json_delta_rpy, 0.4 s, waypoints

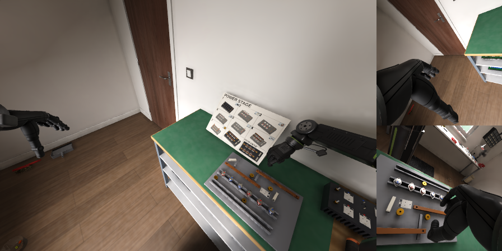R 407 -447 145, 0 0 -100, -19 98 0, 20, tips 14 17 91, 14 62 91, 5 37 62, -9 34 55, -18 33 50. L 425 331 403, 0 0 -100, -100 0 0, 81, tips 13 10 103, 18 -89 104, 3 -90 105, -11 -90 102, -24 -88 86. Base. Camera 137 -11 661, 75 -10 -65, -13 -99 0

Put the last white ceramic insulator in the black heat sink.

{"right": {"position": {"x": -52.7, "y": 33.1, "z": -46.7}, "rotation": {"roll": 0.0, "pitch": 0.3, "yaw": 23.4}, "thumb": {"thumb_x": 0.3, "thumb_y": 0.3, "thumb_z": 0.1}, "index": {"index_x": 0.0, "index_y": -0.1, "index_z": 0.0}, "middle": {"middle_x": 0.0, "middle_y": 0.0, "middle_z": 0.1}, "ring": {"ring_x": 0.0, "ring_y": 0.0, "ring_z": -0.6}, "little": {"little_x": 0.3, "little_y": 0.0, "little_z": 0.0}}, "left": {"position": {"x": 0.0, "y": -0.1, "z": 0.1}}}
